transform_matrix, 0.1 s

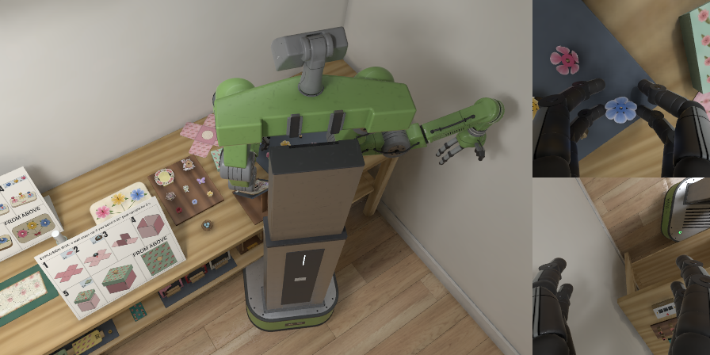R 79 -610 252, 0 0 -100, 0 100 0, 126, tips 18 -74 147, 18 74 147, -18 74 147, -18 -74 147. L 380 116 34, 0 0 -100, 22 98 0, 38, tips 18 27 146, 18 -27 146, -18 -27 147, -18 27 147. Base. Camera -792 218 1602, 54 -7 -84, -12 -99 0
right matrix: -1.000 0.000 0.001 0.079 0.000 1.000 -0.004 -0.610 -0.001 -0.004 -1.000 0.252; gripper: 0.126; thumb: 0.018 -0.074 0.147; index: 0.018 0.074 0.147; middle: -0.018 0.074 0.147; ring: -0.018 -0.074 0.147
left matrix: -0.975 0.222 -0.002 0.380 0.222 0.975 -0.001 0.116 0.002 -0.001 -1.000 0.034; gripper: 0.038; thumb: 0.018 0.027 0.146; index: 0.018 -0.027 0.146; middle: -0.018 -0.027 0.147; ring: -0.018 0.027 0.147
base: 0.000 0.000 0.000

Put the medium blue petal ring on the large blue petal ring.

left matrix: -0.975 0.222 -0.002 0.380 0.222 0.975 0.000 0.116 0.002 0.000 -1.000 0.042; index: 0.018 -0.027 0.147; middle: -0.018 -0.026 0.146; ring: -0.018 0.026 0.147
